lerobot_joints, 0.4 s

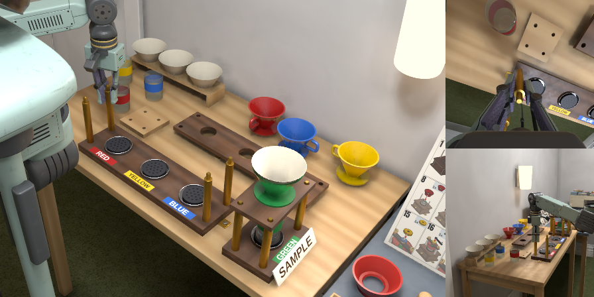R joints -95 103 70 125 68 99 124, 542 181 134, 0 0 -100, 38 -92 0, 16. Torso joints 603. Base. Camera -180 -765 906, 62 48 -62, 65 -76 6
{"j1.pos": -94.9, "j2.pos": 103.0, "j3.pos": 70.1, "j4.pos": 124.7, "j5.pos": 67.9, "j6.pos": 98.5, "j7.pos": 123.8, "grip.pos": 13, "t1.pos": 603.0, "forward.pos": 0.0, "left.pos": 0.0, "turn_left.pos": 0.0}

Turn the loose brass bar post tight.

{"j1.pos": -93.1, "j2.pos": 97.9, "j3.pos": 67.6, "j4.pos": 124.5, "j5.pos": 70.2, "j6.pos": 103.2, "j7.pos": 163.9, "grip.pos": 22, "t1.pos": 602.5, "forward.pos": 0.1, "left.pos": 0.1, "turn_left.pos": 0.0}
